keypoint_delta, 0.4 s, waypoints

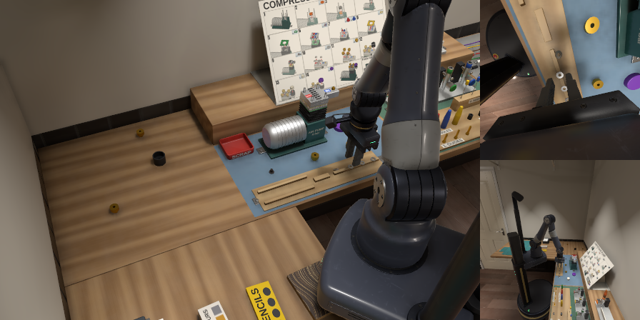R 318 915 930, 0 100 0, -40 -1 92, 25. Base. Camera 964, 0 71 71, 100 -1 0

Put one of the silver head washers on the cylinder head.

R499527499500499500500499500 B500500500
